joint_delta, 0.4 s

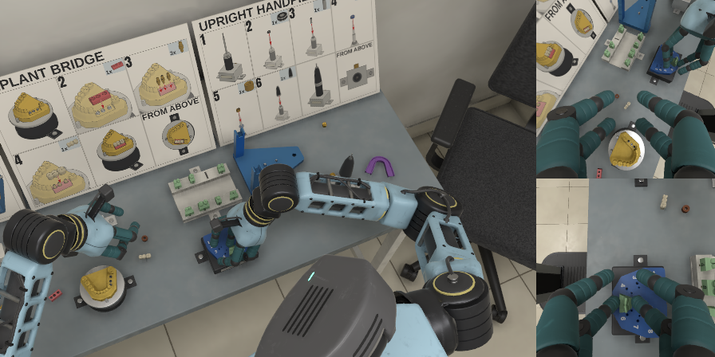R joints 48 31 -60 115 68 -82 69, 393 8 862, 0 45 -89, 100 0 0, 24, tips 19 -20 131, 19 20 131, -19 14 133, -19 -14 133. L joints 35 53 -16 120 86 -91 71, 456 188 996, 24 -52 -82, -90 -43 0, 24, tips 19 20 131, 19 -20 131, -19 -20 131, -19 20 131. Torso joints 650. Base. Camera -30 177 2032, 41 -23 -88, -40 -92 6

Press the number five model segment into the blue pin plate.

R507498506504508491506501t500499500i500501500m500503500r500497500 L500500500500500500500501t500500500i500500500m500500500r500500500 B500500500
